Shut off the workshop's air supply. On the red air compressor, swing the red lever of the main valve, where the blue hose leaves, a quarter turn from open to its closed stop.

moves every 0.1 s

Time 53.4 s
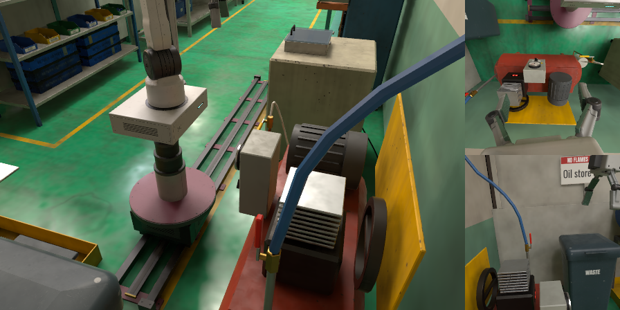C535 R492563505514599494514504599126e418519618

hold
B500495500
B500483500
B500468500
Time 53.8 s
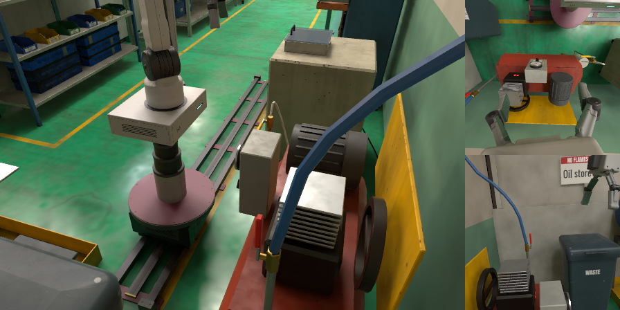C535 R491563501514599493514505599126e417519615

B501455500
B501447501
B500445501
B500449500
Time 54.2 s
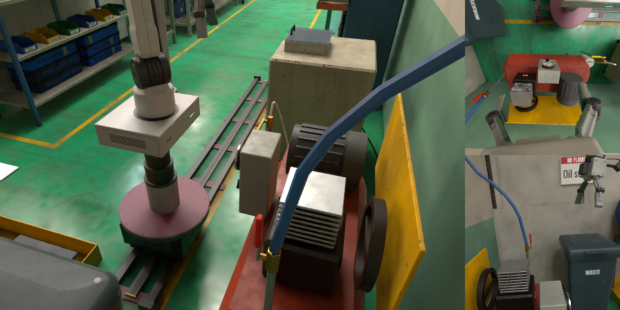C535 R483563479514599494514504599126e410519595

B501458500
B500472500
B500488500
hold
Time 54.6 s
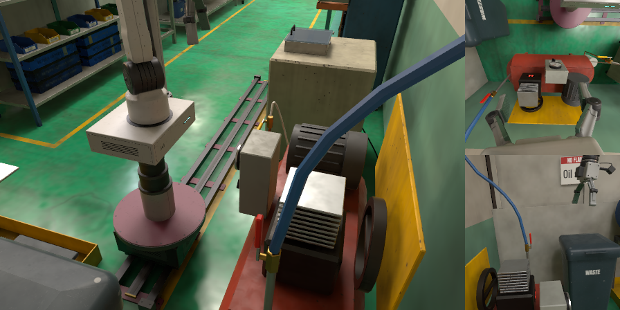C535 R480563469514599494514504599126e406519582

hold
hold
hold
hold
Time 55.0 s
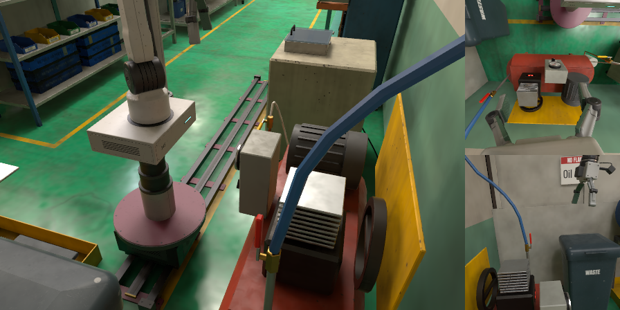C535 R481563470514599494514504599126e406519583

hold
hold
R505504486494489497460
R509508470488477494460
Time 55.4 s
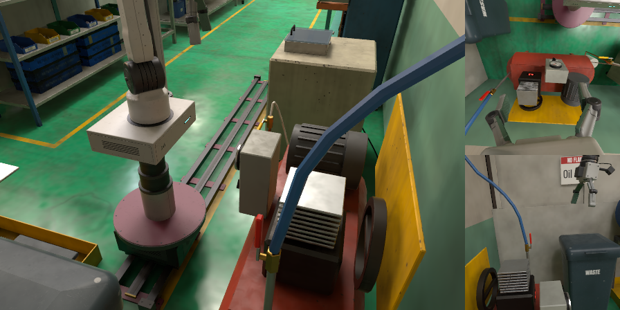C535 R481564468516598492508507599123e406519582

R514515452480463492460
R515520440474454492460
R515523434470449493460
R514525432468448496460
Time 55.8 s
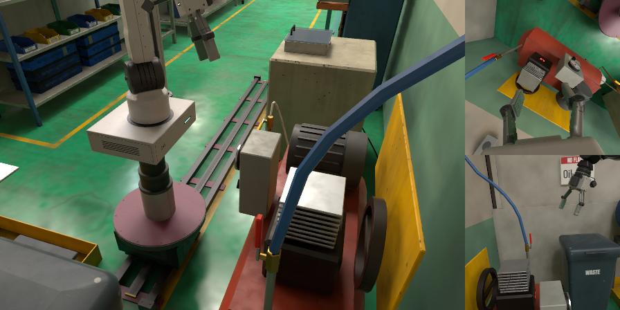C535 R486570452531593479467531589078e409518579

R514526430467448498469
R514527429466448501500
R513528427465447503500
R512529426464447505500
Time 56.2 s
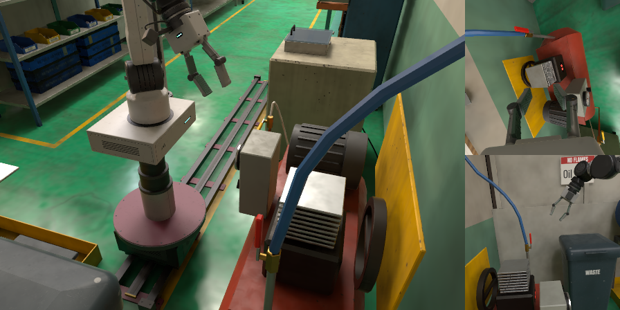C535 R491580425549582469423557530047e415518566

R512530425463447507500
R512531425464448509500
R512531425464449511500
R511532426465449513500
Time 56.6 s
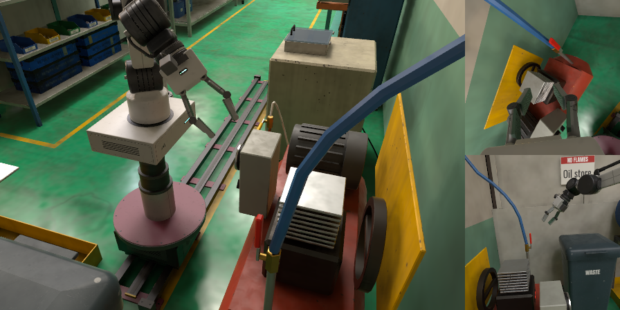C535 R495590400559575470421546459047e422521543

R511532428465450514500
R510531430467452513500
R509527438470457511500
R507522449475464509500
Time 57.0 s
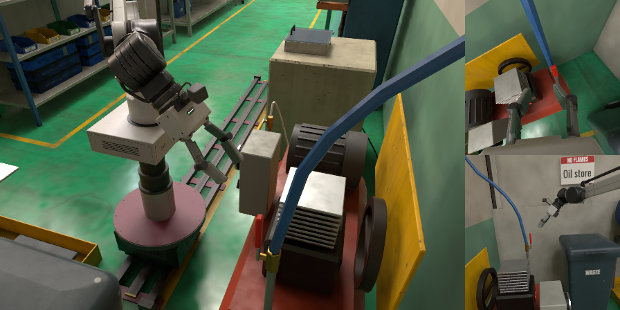C535 R498599380563574476448517416047e427531517

R505515465482475506500
R502509481
hold
hold
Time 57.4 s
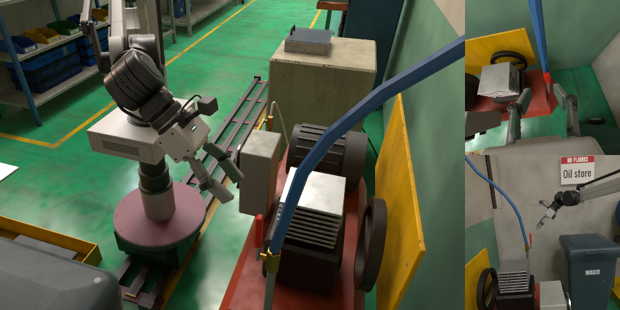C535 R499603371564574478468500405047e429537507

hold
R502501499
R509510493
R517521487
R525531481500500501500
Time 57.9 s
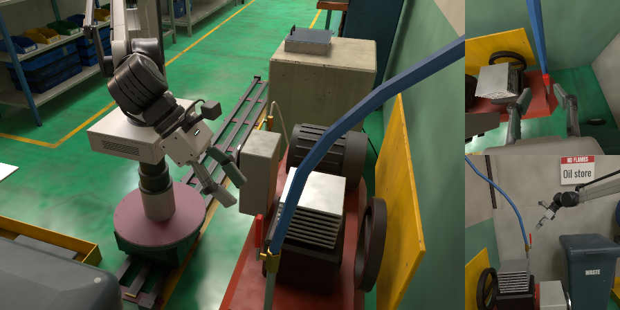C535 R501605369564574478468500405047e430539505

R529535480
R528532484
R523527489500500500465
R514518494
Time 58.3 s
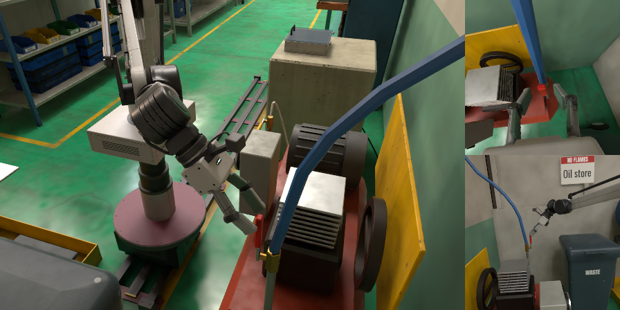C535 R510616363564574478468500405046e435546497

R508510497
hold
hold
hold
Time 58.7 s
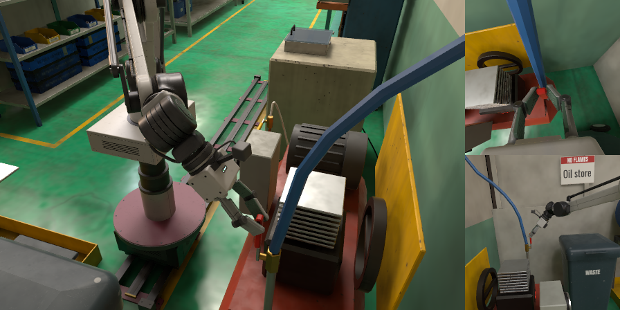C535 R512619363564574478468500405019e436548496

hold
hold
R500501496503500496490
R498501492507500492500
R497502487512501487500
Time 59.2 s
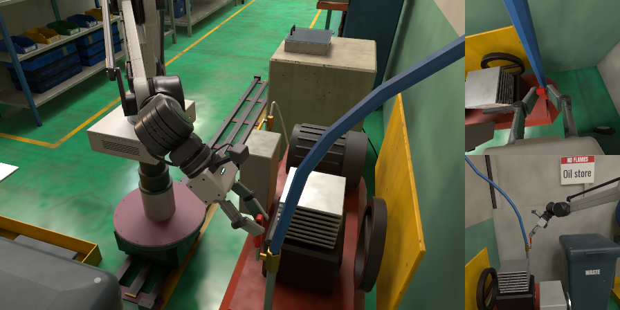C535 R512619363567572483469505405019e436549495

R495502482515503483500
R494503477517506482500
R494504476517507481500
R494506476517508482500
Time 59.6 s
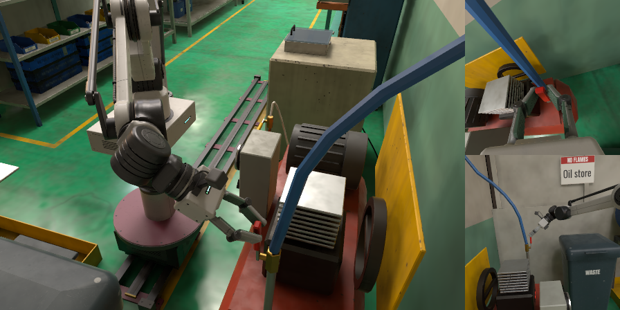C535 R511619359579560493470528409020e434557486

R494507476517510482500
R494509476518511483500
R494510476518512484500
R494511477518512485500
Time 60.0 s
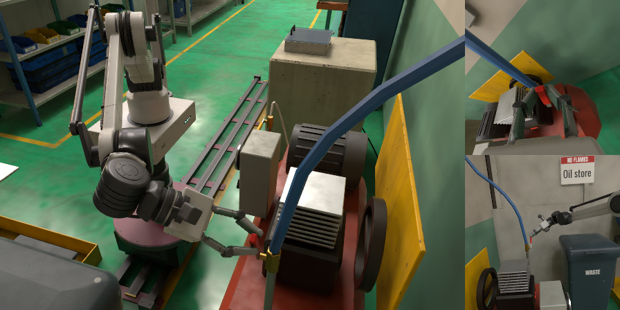C535 R509621354589546496470551420020e431565479

R494512478518513486500
R495514478519514487500
R495515479519515488500
R495516480519516489500
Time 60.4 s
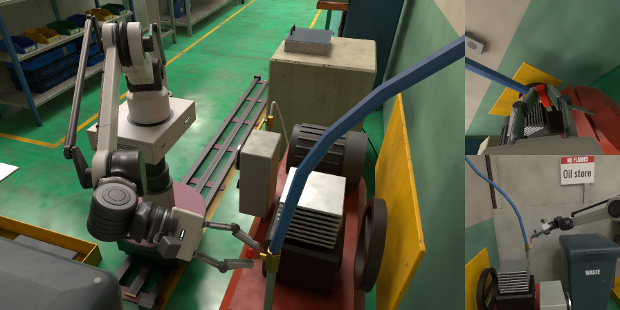C535 R507625349594534492470570436020e430571475

R495517481519516490500
R496519481520517491500
R496520482521517493500
R496521483521517495500
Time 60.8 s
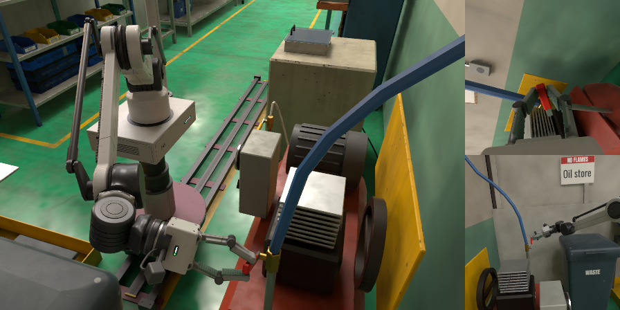C535 R506629346595527484469585457020e429572474

R497522484521517496500
R497523486521517497500
R497523487522517498500
R498524489522517500500
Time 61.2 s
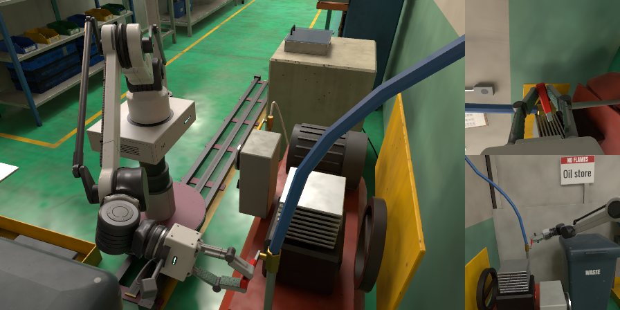C535 R506634343593527474468593482020e429572474

R498525490523516502500
R498525491523515502500
R498524493523512502500
R499522495521509501500
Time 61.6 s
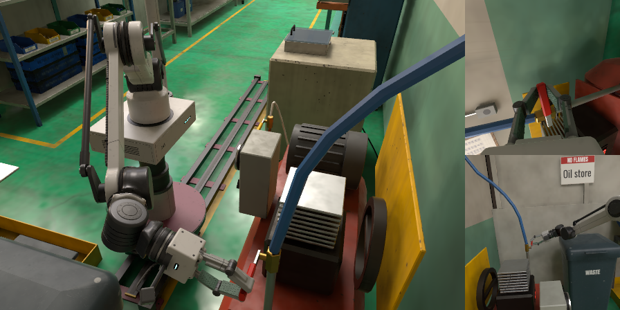C535 R505640342589535469466594507019e430570475

R499520496518506499500
R499516496514504499500
hold
hold
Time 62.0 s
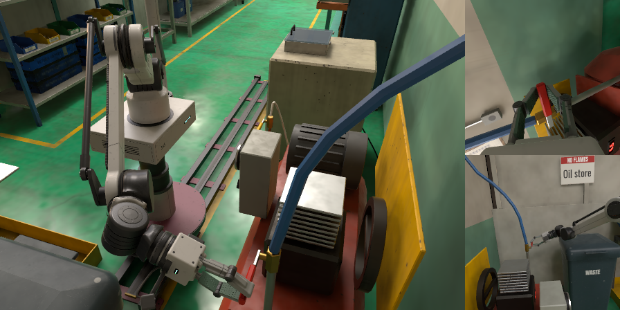C535 R505642342589536471468593517019e430572474

R499511496505502501500
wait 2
R499513497507502501500
R499514497508502500500
hold
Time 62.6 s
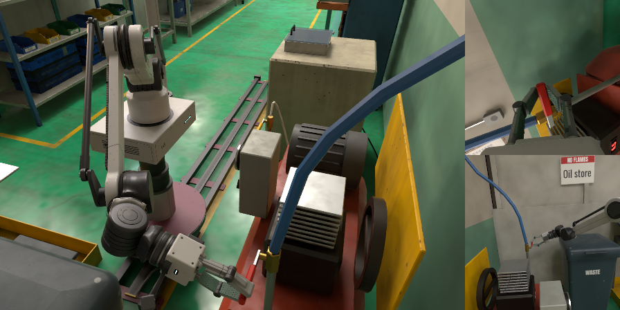C535 R505642342589535471470593519020e430572474

R499514497507501501500
hold
hold
hold
R499514497506501503539
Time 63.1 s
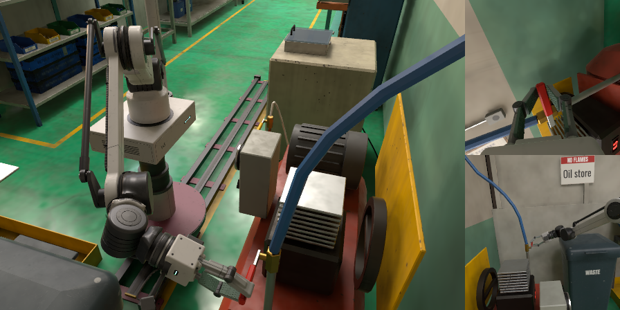C535 R505642342589534471471593520020e430573474

hold
R499510497
R499504498503501501500
hold
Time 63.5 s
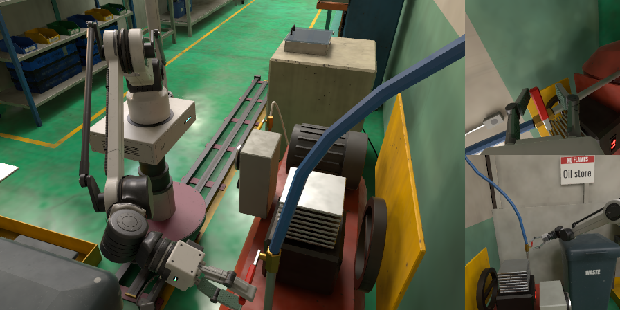C535 R505645341589537472469592524060e430574473

hold
R494498502
R482492506
R466486511
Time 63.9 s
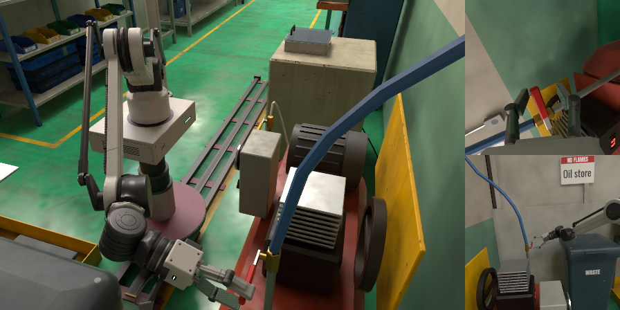C535 R503644342588538472469592525060e430573474

R452479515
R445477517
R446477517
R458482514
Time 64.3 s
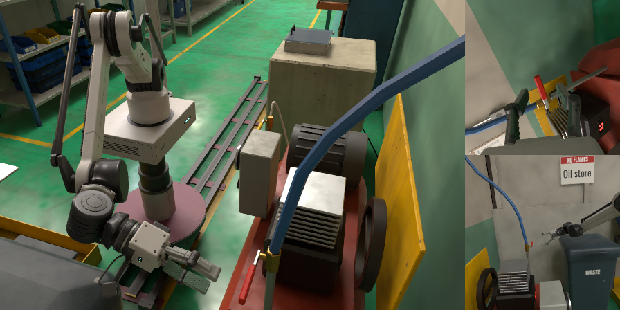C535 R487637347588538472469592525059e422563479

R475489508
hold
hold
R499500500
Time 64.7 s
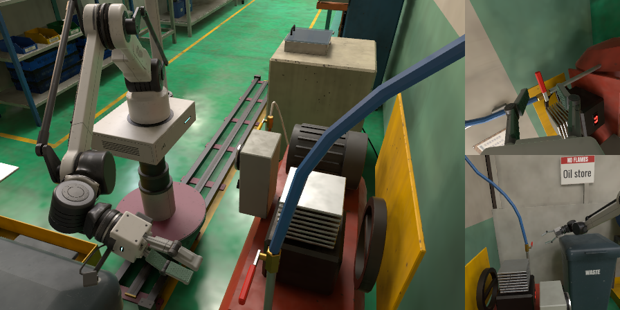C535 R480634349588538472469592525059e419560481

hold
hold
hold
hold
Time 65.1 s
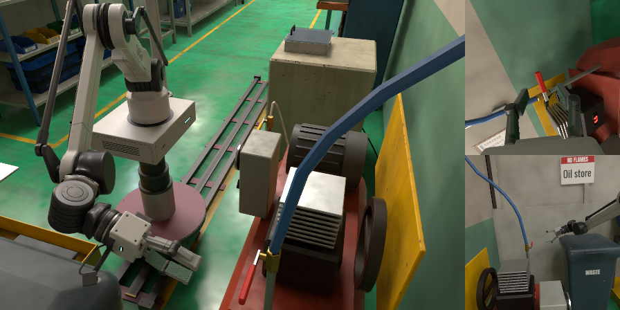C535 R480634349588538472469592525059e419561481

hold
hold
hold
hold
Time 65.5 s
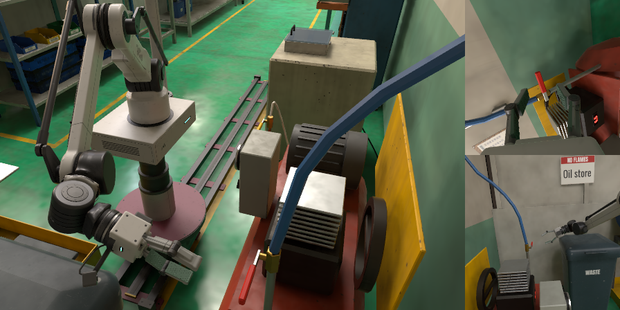C535 R480634349588538472469592525059e419561481

done
